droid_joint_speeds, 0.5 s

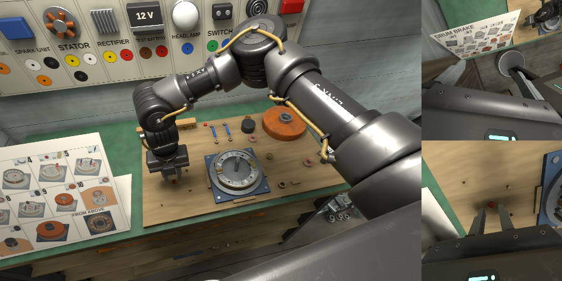R joints 94 0 -113 94 -67 2 10, 470 -12 60, 0 0 -100, -9 -100 0, 29. L joints 0 138 35 118 -66 54 120, 372 343 496, 16 -15 -97, -55 -84 4, 110. Torso joints 738. Base. Head -18 50. Camera 123 -23 629, 61 -20 -77, -31 -95 0

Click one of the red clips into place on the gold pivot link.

[-0.06, -0.02, -0.04, -0.04, 0.03, -0.06, -0.02, 0.73, 0.00, 0.00, 0.00, 0.00, 0.00, 0.00, 0.00, 0.00, 0.000, 0.000, 0.000, 0.000, 0.00, 0.00]
